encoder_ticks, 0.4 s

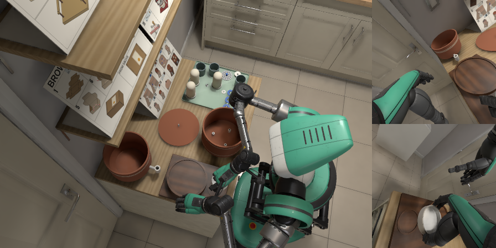R joints 111 10 -74 119 69 -88 44, 361 132 156, 21 -15 -96, 52 85 -2, 69, tips 15 5 124, 24 89 125, 6 89 125, -10 43 56, -22 42 51. L joints 76 67 -20 126 77 -108 43, 445 276 230, 0 0 -100, -100 0 0, 96, tips 15 12 123, 21 -106 124, 4 -106 125, -12 -107 122, -28 -104 102. Torso joints 163. Base. Camera 396 550 1556, 12 -42 -90, -96 -27 0
3313,2165,1203,3397,2830,1050,2551,69,15,5,124,24,89,125,6,89,125,-10,43,56,-22,42,51,2915,2805,1819,3483,2923,817,2542,96,15,12,123,21,-106,124,4,-106,125,-12,-107,122,-28,-104,102,163,0,0,2048

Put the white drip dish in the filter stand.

3246,2182,1089,3446,2706,1114,2604,55,16,22,123,23,82,125,6,81,125,-10,44,55,-21,42,51,2918,2804,1820,3483,2924,816,2542,96,15,12,123,21,-106,124,4,-106,125,-12,-107,122,-28,-104,102,162,0,0,2048
